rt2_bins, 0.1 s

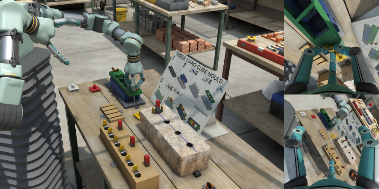R 358 -69 466, 19 79 -58, 97 -23 2, 142, tips 0 -82 147, 71 41 147, -71 41 147. L 511 319 99, 1 0 -100, 81 59 0, 12, tips 0 14 145, 9 -12 144, -13 -3 147. Base. Camera 881 -1011 831, -21 85 -49, 97 24 0

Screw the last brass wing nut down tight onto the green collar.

0 128 128 128 128 128 128 0 128 128 128 128 128 128 128 128 128 129 128 128 128 128 110 207 128 128 128 129 129 128 129 127 128 128 128 128
